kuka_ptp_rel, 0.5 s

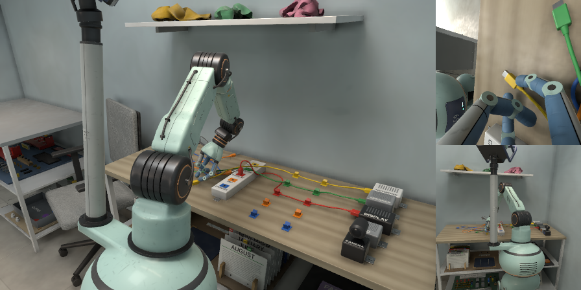R joints -17 41 92 26 69 30, 353 237 38, -56 30 -77, 68 -36 -63, 31, tips 0 29 102, 19 11 147, -18 10 146. Torso joints 228. Base. Camera -486 -518 622, 73 57 -37, 60 -80 -3

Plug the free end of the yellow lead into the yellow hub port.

PTP_REL {A1 -0.81, A2 0.90, A3 2.23, A4 0.95, A5 -3.55, A6 -1.21}
GRIP(30.9)
